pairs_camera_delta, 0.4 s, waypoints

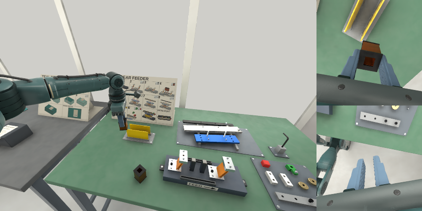R 459 178 247, -1 86 51, 97 -11 21, 18. L -174 78 591, 0 85 52, 11 52 -85, 36. Base. Head 11 31. Camera 511, 0 -86 -52

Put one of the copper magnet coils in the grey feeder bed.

R: position x=+0 y=+0 z=+0 | L: position x=+118 y=+4 z=-76 rotation rx=+0.0 ry=+5.9 rz=+3.3 grip=-11 | base forward=+0 left=+0 turn_left=+0.0
